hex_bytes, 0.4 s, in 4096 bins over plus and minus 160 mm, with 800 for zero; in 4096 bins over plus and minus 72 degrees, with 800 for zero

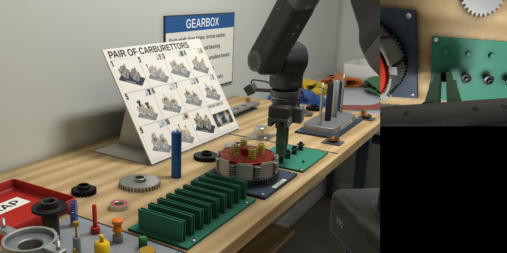R 223 366 1155, 0 100 0, 41 0 91, 8. Base. Camera 394, 0 26 97, 100 -1 0

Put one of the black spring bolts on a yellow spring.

85B7405D78017FD760FED800800800
